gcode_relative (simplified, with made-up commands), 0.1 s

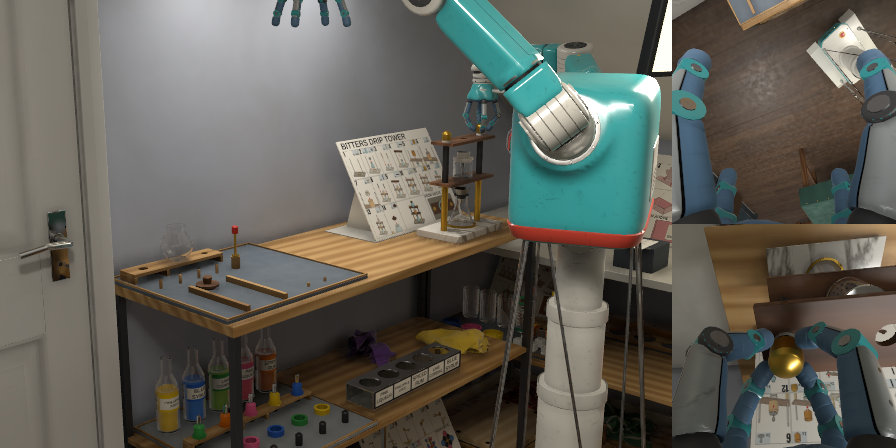R 373 -690 1156, 0 0 -100, 93 36 0, 28, tips 0 -20 122, 20 0 123, 0 21 122, -20 0 123. L 504 239 1467, 0 0 -100, 1 -100 0, 126, tips 0 73 123, 73 0 123, 0 -73 123, -73 0 123. Base. Camera -186 1833 1493, 36 -90 -24, -93 -37 0

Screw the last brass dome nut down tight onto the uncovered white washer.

T1 G91 G1 X-0.5 Y0.2 Z-0.1 A0.0 B0.0 C12.3 S29.3
